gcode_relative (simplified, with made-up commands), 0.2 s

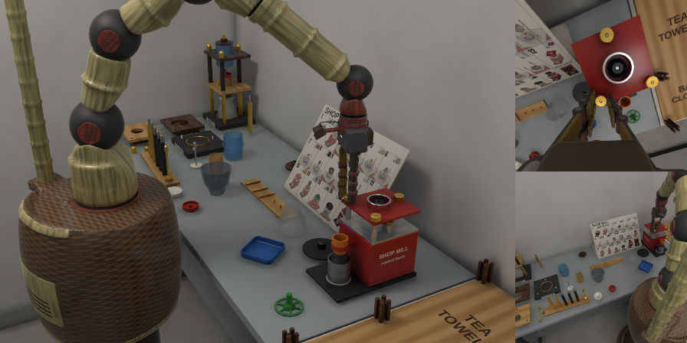R 424 -470 216, 0 0 -100, -63 -78 0, 23. Camera -686 -1222 907, 65 62 -43, 69 -73 -2

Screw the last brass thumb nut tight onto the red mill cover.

G91 G1 X0.2 Y0.3 Z-0.2 A0.0 B-0.2 C-23.9 S15.6
